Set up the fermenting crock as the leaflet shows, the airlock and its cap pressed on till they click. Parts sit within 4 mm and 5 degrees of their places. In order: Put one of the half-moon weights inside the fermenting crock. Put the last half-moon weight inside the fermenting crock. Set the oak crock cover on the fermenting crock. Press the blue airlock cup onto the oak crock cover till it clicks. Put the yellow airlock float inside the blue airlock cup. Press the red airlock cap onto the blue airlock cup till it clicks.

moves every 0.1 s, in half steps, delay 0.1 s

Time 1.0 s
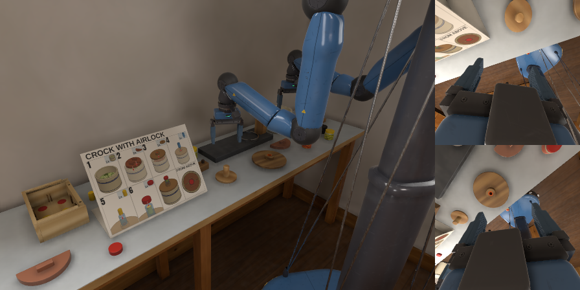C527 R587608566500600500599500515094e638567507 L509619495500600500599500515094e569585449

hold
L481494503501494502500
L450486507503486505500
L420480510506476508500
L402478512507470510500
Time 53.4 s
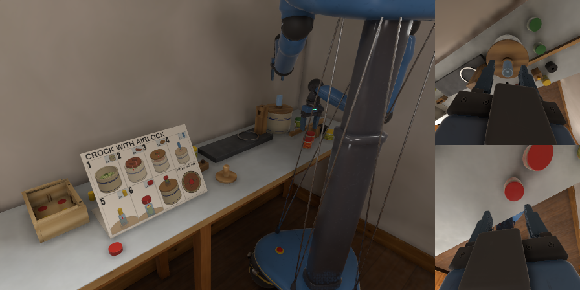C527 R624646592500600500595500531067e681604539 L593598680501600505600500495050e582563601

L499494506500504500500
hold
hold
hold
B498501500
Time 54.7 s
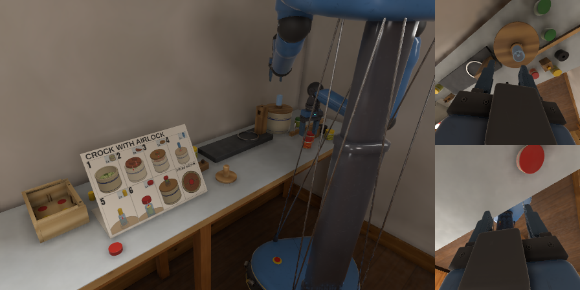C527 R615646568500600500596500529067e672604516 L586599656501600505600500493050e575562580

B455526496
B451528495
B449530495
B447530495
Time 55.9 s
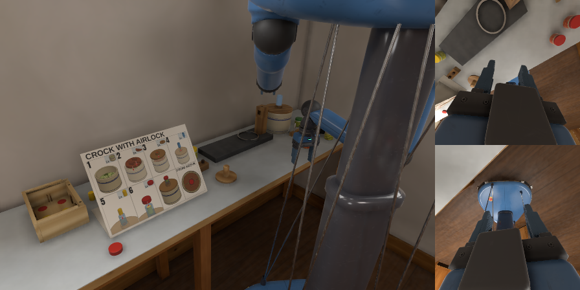C527 R588646497500600500597500525067e642604441 L562598587501600505599500488050e547562509

B459523496
B463521496
B467519497
B472516498
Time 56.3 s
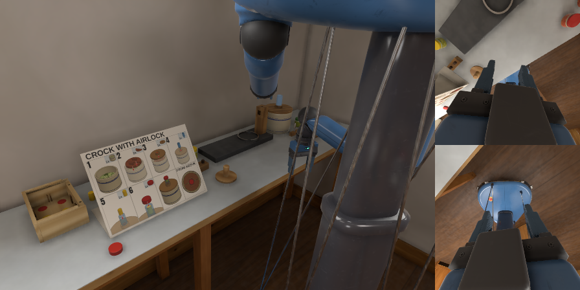C527 R580646478500600500597500524067e634604423 L555598568501600505599500487050e540562492

B477513498
B482510498
B487507499
B493504500
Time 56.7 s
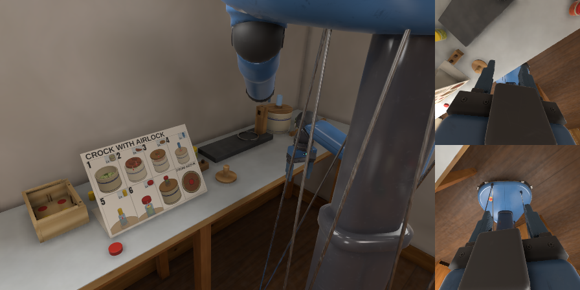C527 R577646471500600500597500523067e630604414 L552598561501600505599499487050e536562484

hold
B499503499
B498507499
B496512499
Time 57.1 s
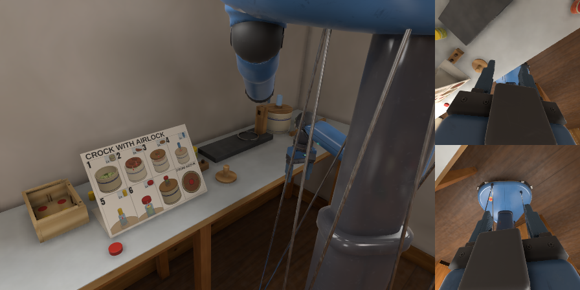C527 R576646471500600500597500523067e628604413 L552599561501600505599500487050e535562483

B494515500
B492519499
B491523499
B491526499
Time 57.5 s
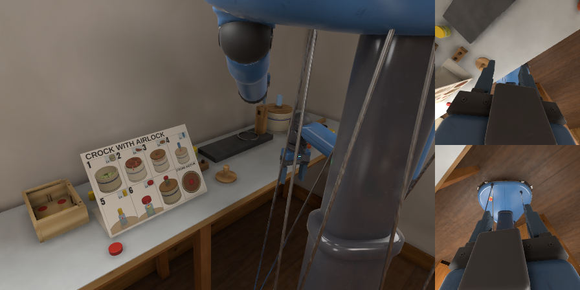C527 R568646466500600500597500523067e621604409 L544598557501600505599500486050e527562479

B490528499
B488531498
B487535498
B486538498
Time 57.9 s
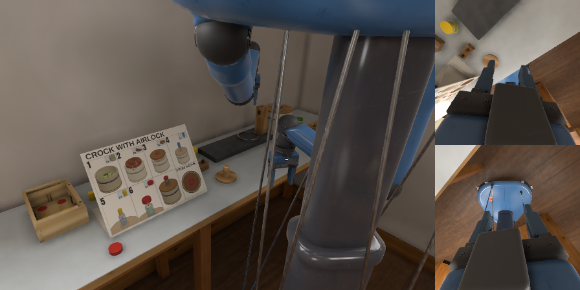C527 R553646460500600500597500522067e607604403 L529599550501600505599500486050e514562473

B485541498
B484543498
B483545498
B482547498
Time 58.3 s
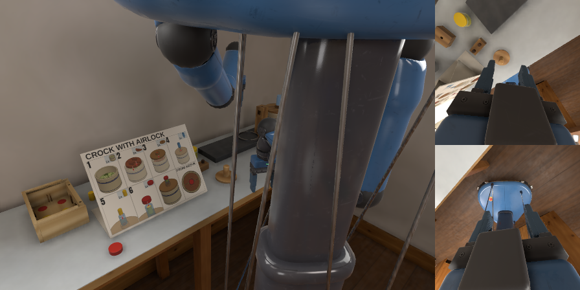C527 R534646451500600500598500522067e589604394 L511598542501600505599500485050e496562465

B482548497
B482550497
B481551497
B480552498
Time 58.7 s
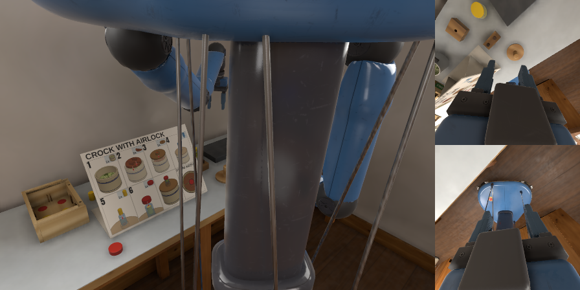C527 R516646443500600500598500521067e567604384 L493598534501600505599500484050e475562456

B480553498
B481553497
B481553497
B480553498
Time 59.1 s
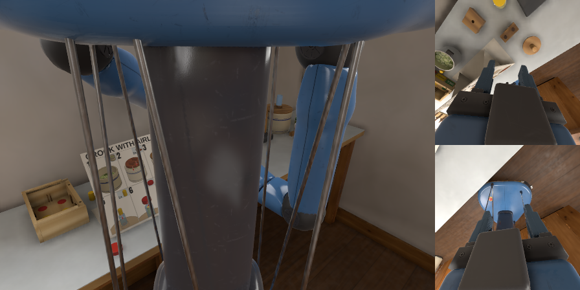C527 R490646432500600500598500520067e544604374 L468598523501600505599500484050e452562447

B480552498
B481551497
B482550497
B482549497
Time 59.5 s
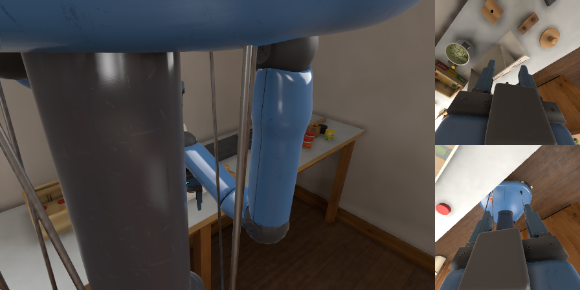C527 R468646422500600500598500519067e521604364 L447598513501600505599500483050e430562437

B482547498
B483545498
B484543498
B485541498
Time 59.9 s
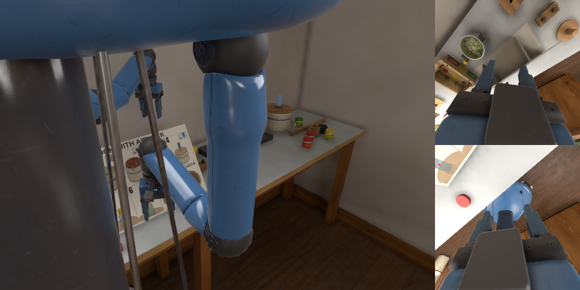C527 R451646415500600500598500519067e501604355 L431598507501600505598499482050e411562430

B486538498
B487536498
B488533498
B489529499
